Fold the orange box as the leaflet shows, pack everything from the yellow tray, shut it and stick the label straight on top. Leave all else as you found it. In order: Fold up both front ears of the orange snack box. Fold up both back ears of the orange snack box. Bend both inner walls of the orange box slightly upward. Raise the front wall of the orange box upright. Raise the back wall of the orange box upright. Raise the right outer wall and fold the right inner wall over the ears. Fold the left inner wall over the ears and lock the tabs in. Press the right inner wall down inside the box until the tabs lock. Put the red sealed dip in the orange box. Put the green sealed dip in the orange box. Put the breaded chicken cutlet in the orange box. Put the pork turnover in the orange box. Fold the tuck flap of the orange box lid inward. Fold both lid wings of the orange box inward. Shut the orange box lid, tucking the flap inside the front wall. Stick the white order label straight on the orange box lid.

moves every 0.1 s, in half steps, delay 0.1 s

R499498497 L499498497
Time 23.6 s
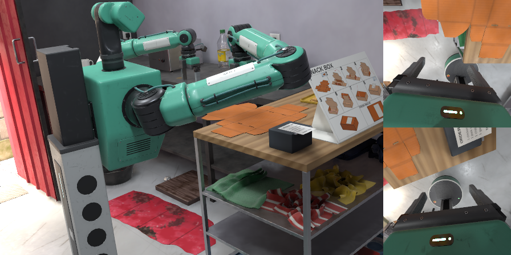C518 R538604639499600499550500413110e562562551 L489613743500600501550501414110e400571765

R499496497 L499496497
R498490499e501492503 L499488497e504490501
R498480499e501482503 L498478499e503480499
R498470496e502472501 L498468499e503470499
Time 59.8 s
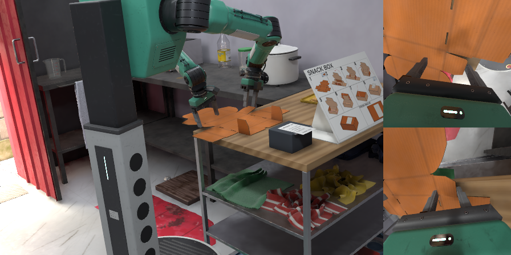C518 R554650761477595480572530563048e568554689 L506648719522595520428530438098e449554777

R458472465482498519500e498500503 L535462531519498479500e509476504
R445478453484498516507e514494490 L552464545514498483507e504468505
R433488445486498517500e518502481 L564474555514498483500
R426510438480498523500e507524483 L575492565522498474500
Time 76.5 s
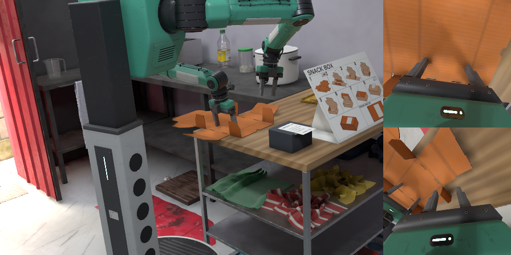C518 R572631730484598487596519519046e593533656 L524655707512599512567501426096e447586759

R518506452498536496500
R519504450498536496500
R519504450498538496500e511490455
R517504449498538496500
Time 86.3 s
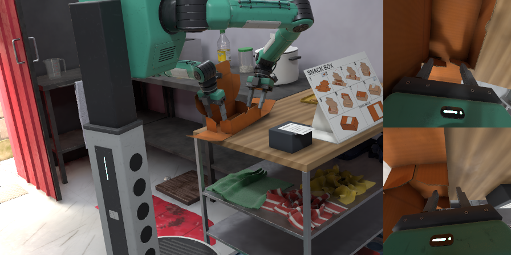C518 R555636714468588465581506441046e592538658 L515639696517596521573502432069e448587757

R516494537513466506500
R515496539512466508500
R514496541513466509500
R512496539514466507500
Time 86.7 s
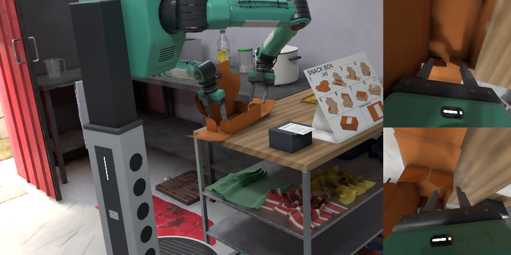C518 R560634723471590466592516464046e590537662 L515639696517596521573502432069e448587757

R513496538514466507500
R514496541513468509500
R515498539513468509500e484506530
R515500539514466507500
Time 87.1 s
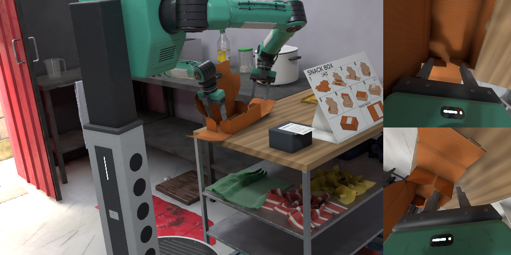C518 R563634732473591469596525490046e587539667 L515639696517596521574502432069e448587757

R515502539514466507500
R515504539513466509500
R514510536512466508500
R513512538511466509500
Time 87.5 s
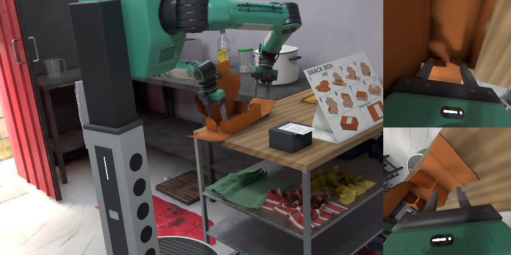C518 R566634741474592472593531518046e584542673 L515639696517596521574502432069e448587757

R515514539511466509500
R516518537509466508500
R516518537509466508500
R515520534511466509500
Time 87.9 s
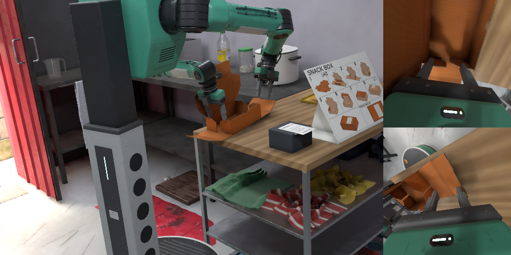C518 R570638749475593472583536543046e577547680 L515639696517596521574502432069e448587757

R514522533511466509500
R511526527509468508500
R501538513507478504500e453530538
R491548496503488502500
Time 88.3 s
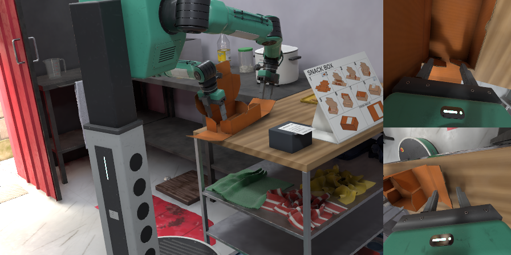C518 R573643757474592472566538565046e568554689 L515639696517596521574502432069e448587757

R482542483
R480530477
R487514484
R493504493
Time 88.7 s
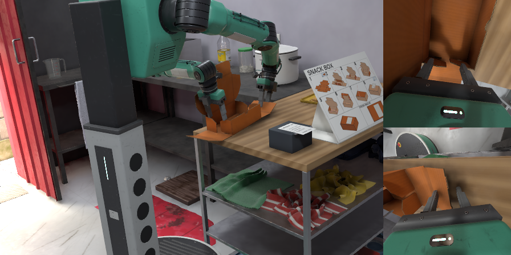C518 R570652755475593472562538569046e566558689 L515639696517596521574502432069e448587756

hold
hold
R499498497
hold
R499496497
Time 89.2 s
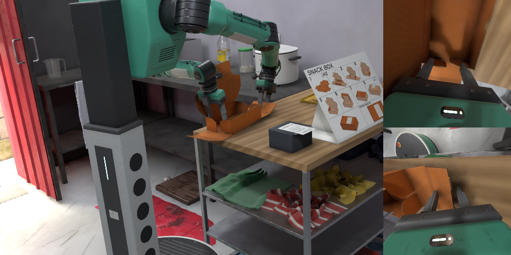C518 R569653754475593472562538569046e566558688 L515639696517596521574502432069e448587757

R499496494
hold
hold
hold
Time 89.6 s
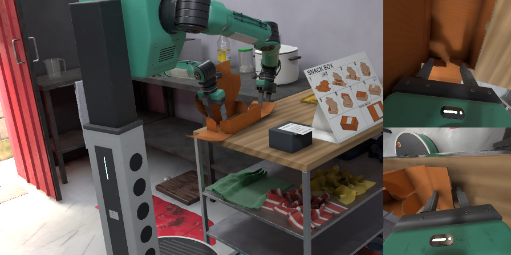C518 R569653753475593472562538569046e567558688 L515639696517596521574502432069e448587757

R486478488493500507460 L501516498
R474460478486498514460 L503516499
R481468482488498511460 L503516499
R489486491496500502500
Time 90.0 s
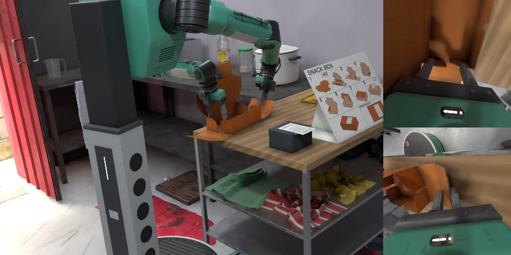C518 R566647751470589466559546566009e568557687 L515639696517596521574502432068e448587757

R498478496509500489500
R491464489521500480500e563442449
R485454480527500475500
R477452473527500475500
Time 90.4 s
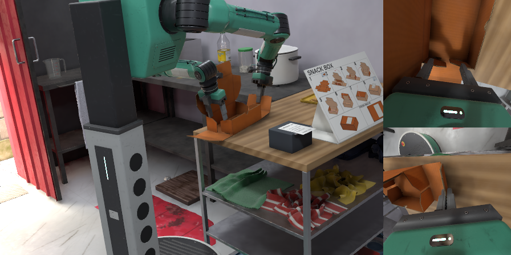C518 R564642749478594474563534570002e576550681 L515639696517596521574502432069e448587757

R471454468524500478500
R465462462523498480500
R462470460523498480500
R462476460524500478500e520462467
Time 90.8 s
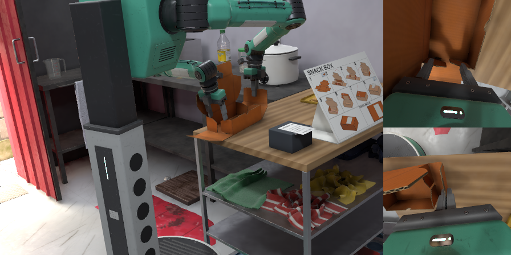C518 R559633743496600495567506574002e587537668 L516639696517596521574502432068e448587757

R462482460524500478500
R462488460524498478500 L497516498
R464494464523498480500
R470496470519500482500
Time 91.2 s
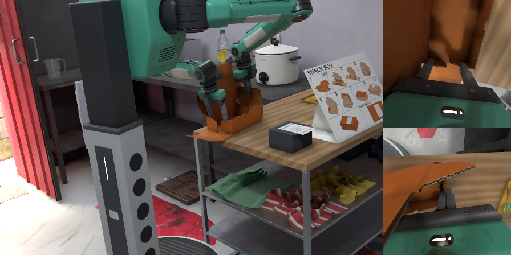C518 R552629734514598514565480573002e591530661 L516639696517596521574502432068e448587757

R479498481511500491500
hold
hold
hold
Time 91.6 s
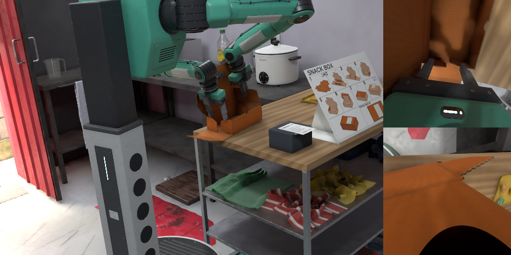C518 R549628731520595522564470571002e592531659 L516639696517596521574502432068e448587757

R497500498499498502540
R497500498499498502540
R500498500499500502540
hold
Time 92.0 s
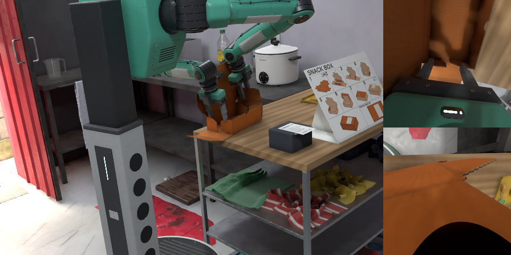C518 R548629731520596522563471572047e592531659 L516639696517596521574502432068e448587757

hold
hold
R503490509498500503500
R513476528492498512500 L500516500
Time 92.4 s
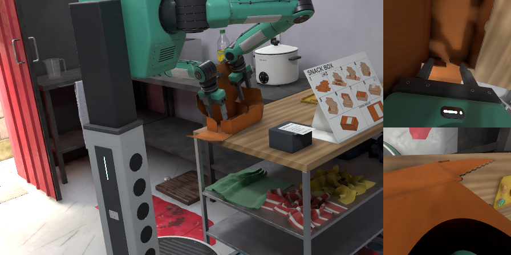C518 R549628731519596521564472572054e592531659 L516639696517596521574502432068e448587757

R524466547487498520500 L502516501
R531468557482498527500 L501516503
R535478559481500528500 L501516503
R536494558480500530500 L501516503
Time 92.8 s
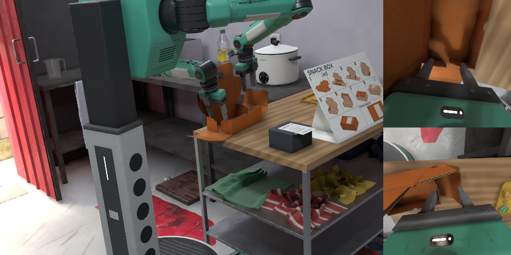C518 R555622742503599511566490575054e591527661 L516639697517596520574502432068e448587757

R535506555480500530500
R535508555482502531500
R535508555483502529500e462542564
R536510553483502529500e450546575
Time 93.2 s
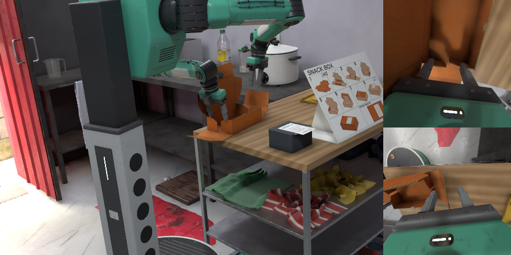C518 R563624756478597494565520573054e585536673 L516639697516597520574502433068e448587757

R524520543483502529500
R505540525482504531500
R483552503483504529500
R467556485484504528500
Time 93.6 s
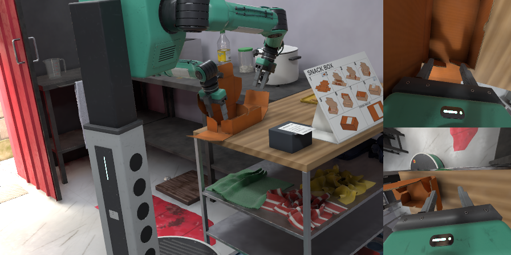C518 R566629762458589483560542568054e574545685 L516639697516597520574502433068e448587757

R456548468484506523500
R450538457484504520500
R451530450487504520500e503530481
R454528450488504518500
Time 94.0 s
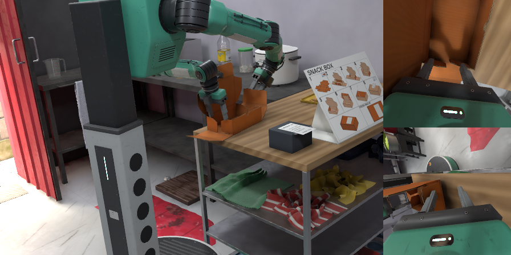C518 R556639755442577474553560560054e567557687 L516639697516597520574502433068e448587757

R461518454497508515500
R463504461513514509500
R466494465527516503500
R468492469532514500500
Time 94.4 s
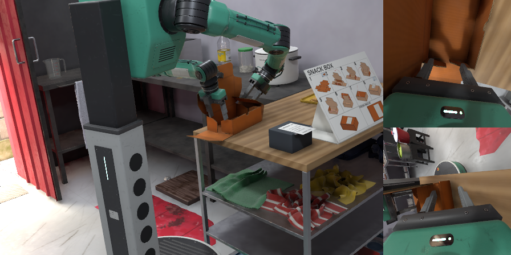C518 R549640746433571481551564558055e575560676 L516639697516597520574502433068e448587757

R472492474534514496500e550490408
R475492476534512496500
R473494475535510495500
R472496474535508495500
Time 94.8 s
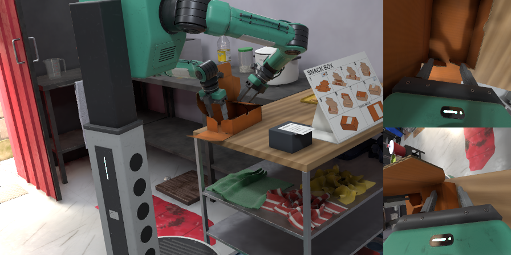C518 R544638741433574506558548566054e587558656 L516639697516597520574502433068e448587757

R475500476536506493500
R481504482536506493500
R486512488536504490500
R493522493534502485500e501512460
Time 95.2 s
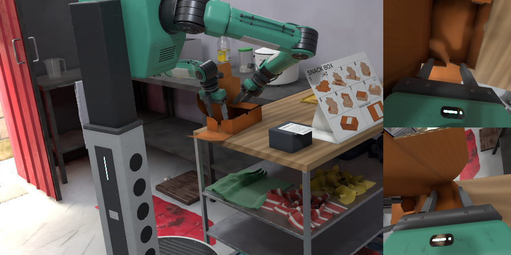C518 R539638737437572529564527572054e591560639 L516639697516596521574502433068e448587757

R500532500531502482500e498512474
R508536510528500480500
R513534516520500485500
R517526518
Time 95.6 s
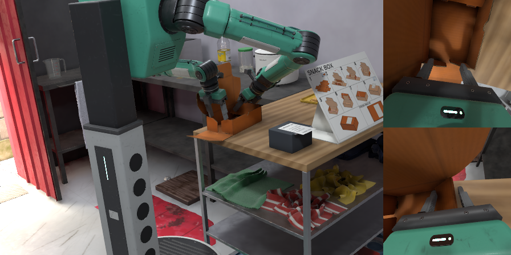C518 R540645737445571545566503575054e591563633 L516639697516596521574502433068e448587757

R512516515
hold
hold
hold
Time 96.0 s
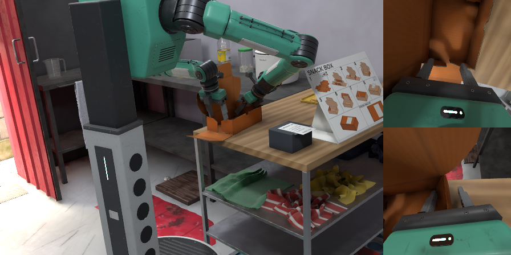C518 R542648740446571546566501575055e589566634 L516639697516597521574502433068e448587757

R499500502501500498460
R499500502501500498460
R502498501500500500460
R506498506503502499476
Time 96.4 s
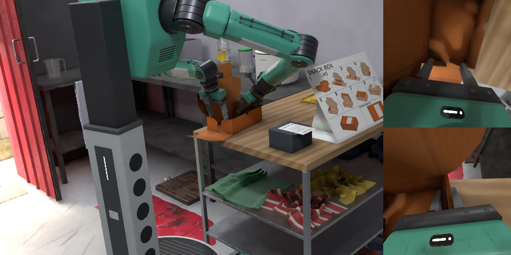C518 R542648739446571546565501576016e589566634 L516639697516596521574502433068e448586757

hold
hold
hold
hold
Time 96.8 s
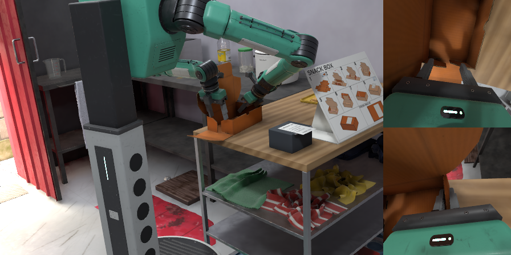C518 R542648740446571546566501575012e589566634 L516639697516597521574502433068e448586757

hold
hold
hold
hold
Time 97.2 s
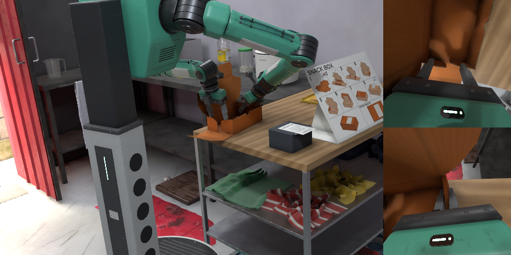C518 R542648740447571546566501575009e589566634 L516639697516597521574502433068e448586757

hold
R497500501504500498508
R497504501507500493500
R499508502512502489500
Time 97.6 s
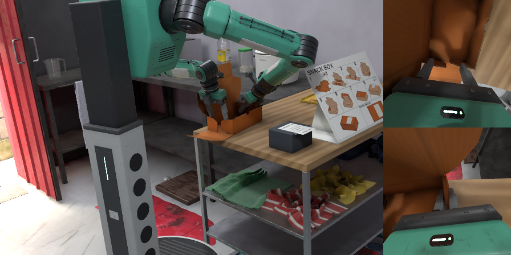C518 R542648740447571547566499575010e589566634 L516639697516597521574502433068e448586757

R499514502513502487508
R499522502
R498532499503502495508
R498538499502502497500
